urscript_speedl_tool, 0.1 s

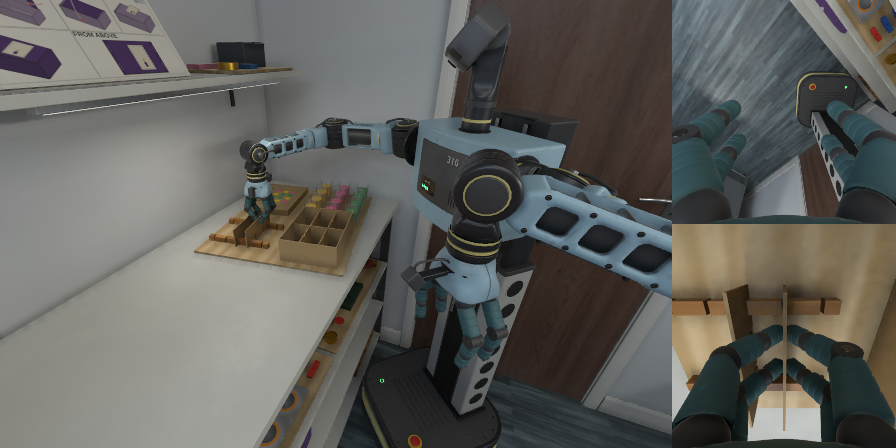R -248 487 940, 0 100 0, 97 0 -24, 0, tips 19 -6 131, 19 8 131, -19 7 131, -19 -7 130. L 166 346 322, 0 100 0, -34 0 94, 76, tips 19 46 131, 19 -46 131, -19 -46 131, -19 46 131. Base. Camera 555, 0 48 88, 100 -1 0

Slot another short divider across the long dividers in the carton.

speedl(in_tool([0.004, 0.003, -0.171, 0.00, 0.00, 0.00]), a=5) # right
rq_move(255) # right
set_thumb([0.000, 0.000, 0.000]) # right
set_index([0.000, 0.000, 0.000]) # right
set_middle([0.000, 0.000, 0.000]) # right
set_ring([0.000, 0.000, 0.000]) # right
speedl(in_tool([0.000, 0.000, 0.000, 0.00, 0.00, 0.00]), a=5) # left
rq_move(81) # left
set_thumb([0.000, 0.000, 0.000]) # left
set_index([0.000, 0.000, 0.000]) # left
set_middle([0.000, 0.000, 0.000]) # left
set_ring([0.000, 0.000, 0.000]) # left
set_base([0.000, 0.000, 0.00])
